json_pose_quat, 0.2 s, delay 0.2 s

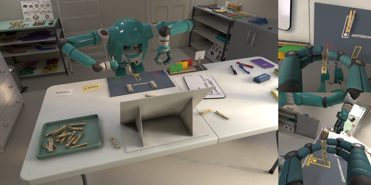R 431 -94 871, 0 100 0, 94 0 35, 9, tips 0 -15 129, 12 12 130, -12 11 130. L 524 130 858, 1 0 -100, 0 -100 0, 9, tips 0 15 129, 12 -12 130, -12 -12 130. Base. Camera 1640 -364 1451, -79 22 -57, 29 96 -3
{"right": {"position": [0.431, -0.094, 0.871], "rotation": [0.403, -0.403, -0.580, -0.581], "gripper": 0.009, "thumb": [0.000, -0.015, 0.129], "index": [0.012, 0.012, 0.130], "middle": [-0.012, 0.011, 0.130]}, "left": {"position": [0.524, 0.130, 0.858], "rotation": [0.001, 1.000, 0.001, 0.004], "gripper": 0.009, "thumb": [0.000, 0.015, 0.129], "index": [0.012, -0.012, 0.130], "middle": [-0.012, -0.012, 0.130]}, "base": [0.000, 0.000, 0.000]}

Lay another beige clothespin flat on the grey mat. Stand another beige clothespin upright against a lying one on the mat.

{"right": {"gripper": 0.000, "thumb": [0.000, -0.010, 0.127], "index": [0.012, 0.008, 0.128], "middle": [-0.012, 0.007, 0.128]}, "left": {"position": [0.523, 0.129, 0.858], "gripper": 0.000, "thumb": [0.000, 0.010, 0.127], "index": [0.012, -0.007, 0.128], "middle": [-0.012, -0.007, 0.128]}, "base": [-0.009, 0.035, -0.031]}
